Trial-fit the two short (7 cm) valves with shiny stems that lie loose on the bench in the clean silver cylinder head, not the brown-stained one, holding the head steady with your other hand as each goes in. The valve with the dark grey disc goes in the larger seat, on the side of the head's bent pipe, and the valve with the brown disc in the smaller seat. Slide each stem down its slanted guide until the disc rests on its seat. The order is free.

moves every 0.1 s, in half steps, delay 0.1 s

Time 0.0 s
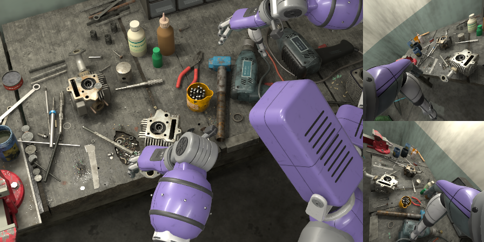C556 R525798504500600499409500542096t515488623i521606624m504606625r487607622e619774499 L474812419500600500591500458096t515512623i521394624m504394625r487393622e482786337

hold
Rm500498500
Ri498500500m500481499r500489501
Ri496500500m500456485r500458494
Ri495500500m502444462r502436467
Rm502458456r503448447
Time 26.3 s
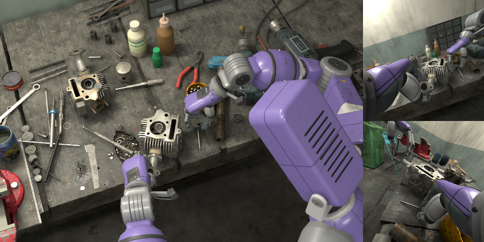C556 R495861484495598483401493490009t515529624i515563625m507544569r490539562e590841511 L464846440518590540539531413025t515476624i521435626m504436626r488440622e479823327

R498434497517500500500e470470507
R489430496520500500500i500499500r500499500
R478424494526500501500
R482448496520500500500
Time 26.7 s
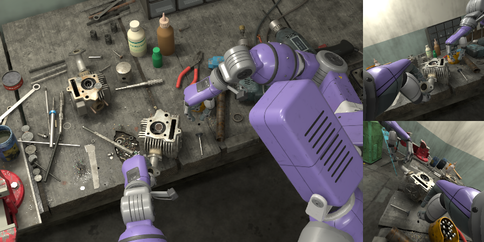C556 R494848484494600494401494489004t515533623i516559625m507544569r490539562e584835512 L464846440518590540539531413025t515476624i521435626m504436626r488440622e479823327

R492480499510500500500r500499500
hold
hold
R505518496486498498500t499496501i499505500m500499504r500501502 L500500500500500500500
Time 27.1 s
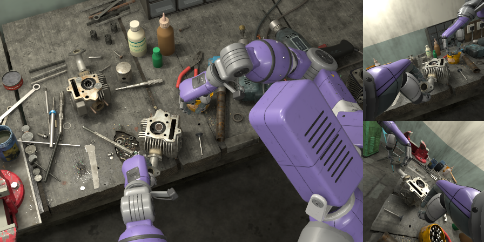C556 R492841484494600504401495488003t515533623i516559625m507544569r490537562e578833512 L464846440518590540539531413025t515476624i521435626m504436626r488440622e479823327

R511536494470496497500t499492501i499509500r500503503
R514546495463496497500t500493501r500503503
R514544495464498499500m499500502r500502502
R512544493466498498500
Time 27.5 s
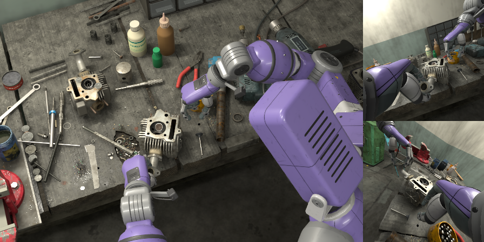C556 R494847482496599487401494487012t515527624i515566625m507543573r490540565e583836512 L464846440518590540539531413025t515475624i521435626m504436626r488440622e479823327

R512542493468496497500t500499500
R509528498479498498500
Lt503486496
hold
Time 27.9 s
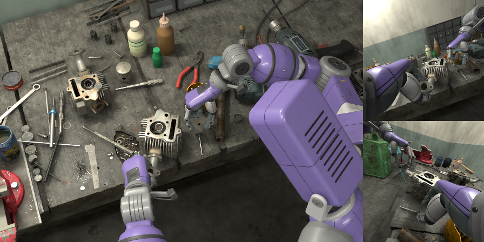C556 R496855481498594466401493487015t515526624i515568625m506543574r490540566e589841511 L464846440518590540539531413025t515475624i521435626m504436625r488440622e479824327

hold
R499510496
R498518494500498500500
R499522496
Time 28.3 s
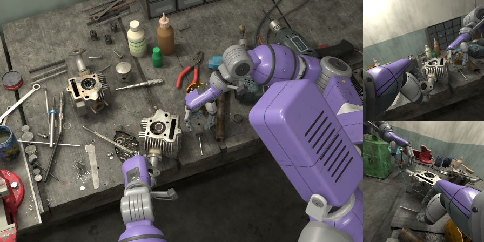C556 R496857480498594466401493487015t515526624i515568625m506543574r490540566e589841511 L464846440518590540539531413024t515475624i521435626m504436625r488440622e479824327

R499522498
R499520498
R500518500
R500512500
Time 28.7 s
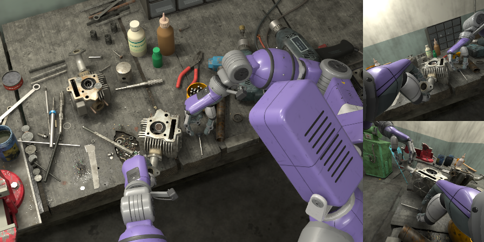C556 R496861480498594465401493486015t515526624i515568625m506543574r490540566e590843510 L464846440518590540539531413024t515475624i521435626m504436625r488440622e479824327

R500508500
hold
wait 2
R502498499t500505500i500497500
R503498498
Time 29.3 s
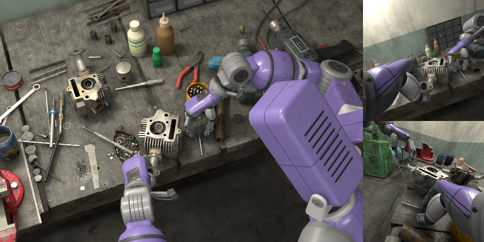C556 R496862480498594466401493486015t515526624i515568625m506543574r490540566e590843510 L464846440518590540539531413024t515475624i521435626m504436625r488440622e479824327

hold
Rt500504500i500497500
R500498500t500504500i500497500
Rt500501500i500496500
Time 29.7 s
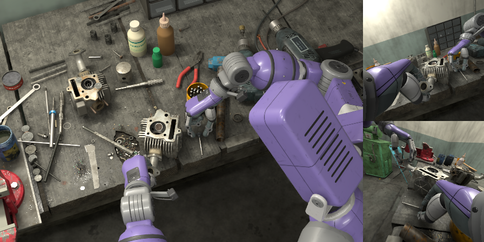C556 R496862479498594466401493486009t515530624i515566625m506543574r490540566e591843510 L464846440518590540539531413024t515475624i521435626m504436625r488440622e479824327

Rt500502499i500498499
Rt500503499i500497499m500500498r500500498
Rt500506499i500496499m500500497r500500497
hold
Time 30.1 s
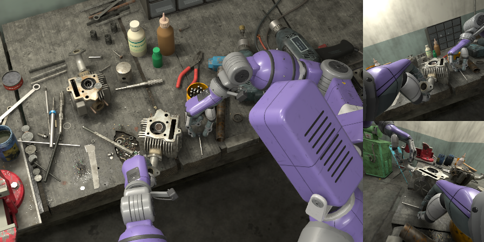C556 R496862479498594466401493487008t515531624i515565625m506543574r490540565e591843510 L464846440518590540539531413024t515475624i521435626m504436625r488440622e479824327

Rm500500497r500500497 Lt502487497i500507498
Rm500500497r500501498
Rt501503499i501497499m500500498
Rt500499500i500501500m500500501r500500501
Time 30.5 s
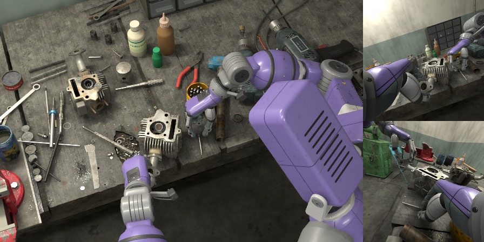C556 R496862479498594466401493486005t515533624i515563625m506543570r490541562e591843510 L464846440518590540539531413024t515474624i521435626m504436625r488440622e479824327

Rt500492501i500506501m500500502r500499503
Rt499491501i499507501m500500502r500499504
Rt500493500i500504500m500500502
Rm500500502r500500502
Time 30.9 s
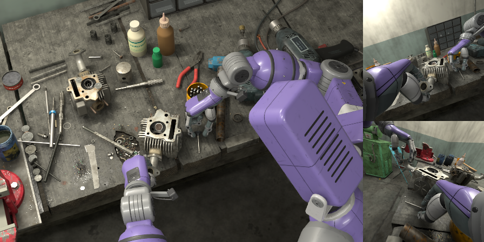C556 R496862479498594466401493486011t515529625i516566625m506543571r490540564e591843510 L464846440518590540539531413024t514474624i521435626m504436625r488440622e479824327

Rm500500502
Ri499500500m500500502
hold
hold
R496502505498508501500
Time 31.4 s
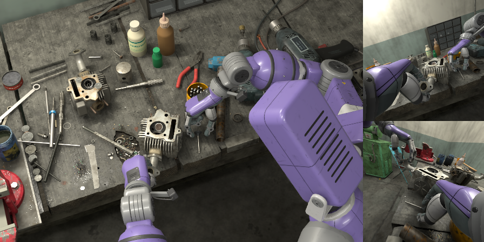C556 R496862479498594466401493486015t515526624i515568625m506543574r490540566e591843510 L464846440518590540539531413024t514474624i521435626m504436625r488440622e479824327

R493504510500514503500
R496504511500512503500
R499502508
hold
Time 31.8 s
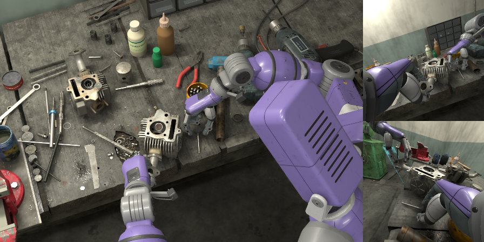C556 R495862481494594465401491494015t516526624i515568625m506543574r490540566e592843510 L464846440518590540539531413024t514474624i521435626m504436625r488440622e479824327

Lt504488497
hold
Rt498500500
Rt498502500i500498500
R500500500500500497500t499504500i500496500
Ri500496500
Rt499504500i500496500
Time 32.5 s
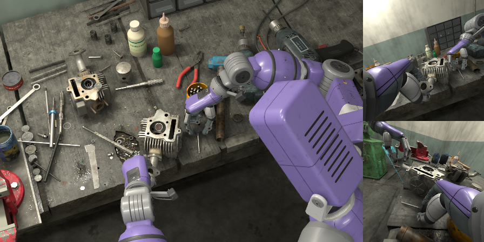C556 R495862481495594465400493494011t515528624i515566625m506543574r490540566e592843510 L464846440518590540539531413024t515475624i521435626m504436625r488440622e479824327

R500498500t500503500i501496500
Rt500499500i501495500
Rt500502499i500496499
R500500500t501504499m500500497r500501498
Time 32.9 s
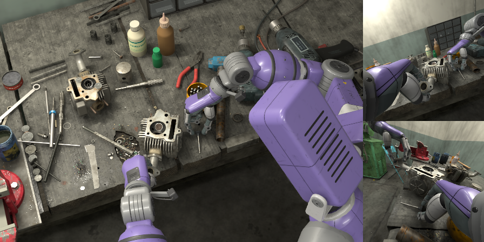C556 R495862481495594465400493494010t515529624i516563626m506543574r490540566e592843510 L464846440518590540539531413024t515475624i521435626m504436625r488440622e479824327

Rt501507499i500497499r500500497
Rm500500497
Rm500500497r500500497
Ri500495499
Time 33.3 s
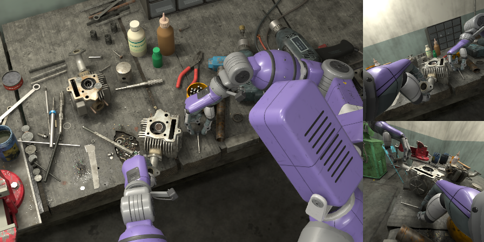C556 R495862481495594465400493494008t515530624i515563626m506543571r490540563e592843510 L464846440518590540539531413024t515475624i521435626m504436625r488440622e479824327

Ri501495499m500500498r500501498
Rr500499500
Rr500499500
hold
Rr500499500
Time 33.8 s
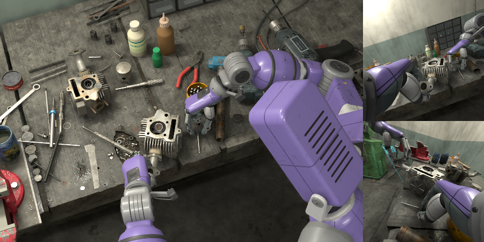C556 R495862481495594465400493494008t515530624i516563626m506544569r490540561e592843510 L464846440518590540539531413024t515475624i521435626m504436625r488440622e479824327

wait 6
R500492500
R502480499503500500500
R504462499506500501500
R506446501511498502500
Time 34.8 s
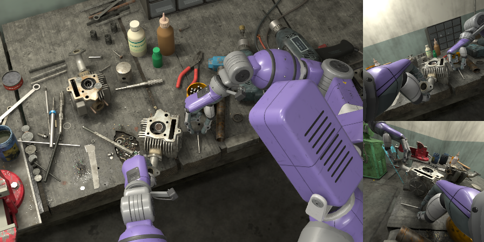C556 R495860481495594466400493494008t515530624i516563626m506544569r490539561e591843510 L464846440518590540539531413024t515475624i521435626m504436625r488440622e479824327

R500434500515498504500
R493430498519498506500
R480422497526498508500
R470420497532496509500
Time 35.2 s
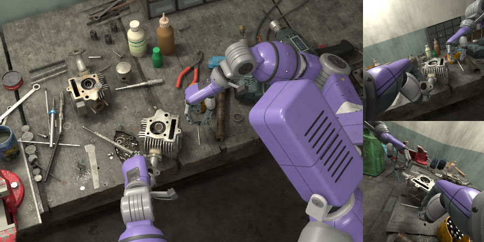C556 R495848482493597476401491492008t515530624i516563626m506544569r490539561e587838512 L464846440518590540539531413024t515475624i521435626m504436625r488440622e479824327

R463422497534496509500
R460434497534496509500
R454452499533496511500
R450470500534496512500
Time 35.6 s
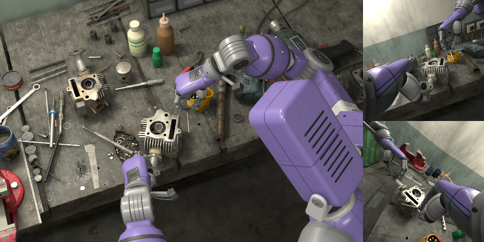C556 R487832482487599500402487486008t515530624i516563626m506544569r490539561e573831511 L464846440518590540539531413024t515475624i521435626m504436625r488440622e479824327

R444486499536496511500
R442494498536496511500
R441500501536496511500
R444502502536498511500e466492485
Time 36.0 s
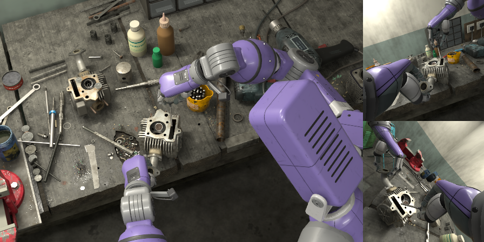C556 R476828483479595524403484479008t515530624i516563626m506544569r490539561e562828508 L464846440518590540539531413024t515475624i521435626m504436625r488440622e479824327

R464502499523498508500
hold
hold
hold
